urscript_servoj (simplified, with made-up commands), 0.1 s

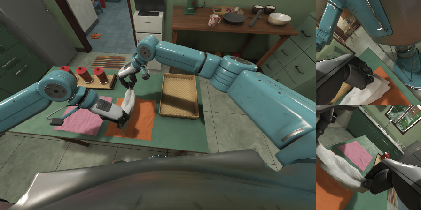R joints 79 8 -78 76 78 -59 -14, 500 94 938, 0 0 -100, 22 98 0, 0, tips 16 45 122, 21 59 124, 5 59 123. L joints 53 55 -56 131 91 -72 -37, 309 135 938, 0 0 -100, 22 98 0, 0, tips 15 -44 122, 23 -55 125, 4 -54 124. Torso joints 309. Base. Camera 134 -8 1348, 51 -5 -86, -10 -100 0
right: servoj([1.3761, 0.1332, -1.3543, 1.3281, 1.3658, -1.0259, -0.2380])
right: rq_move(255)
right: set_thumb([0.016, 0.045, 0.122])
right: set_index([0.021, 0.059, 0.124])
right: set_middle([0.005, 0.059, 0.123])
left: servoj([0.9190, 0.9635, -0.9726, 2.2918, 1.5859, -1.2581, -0.6512])
left: rq_move(255)
left: set_thumb([0.015, -0.044, 0.122])
left: set_index([0.023, -0.055, 0.125])
left: set_middle([0.004, -0.054, 0.124])
set_torso([0.309])
set_base([0.000, 0.000, 0.0000])

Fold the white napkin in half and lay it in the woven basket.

right: servoj([1.3774, 0.1299, -1.3554, 1.3263, 1.3644, -1.0269, -0.2359])
right: set_thumb([0.018, 0.061, 0.114])
right: set_index([0.020, 0.044, 0.118])
right: set_middle([0.004, 0.056, 0.122])
left: servoj([0.9165, 0.9682, -0.9707, 2.2929, 1.5886, -1.2554, -0.6554])
left: set_thumb([0.018, -0.062, 0.114])
left: set_index([0.020, -0.039, 0.118])
left: set_middle([0.004, -0.049, 0.121])
set_base([-0.005, -0.022, -0.0016])
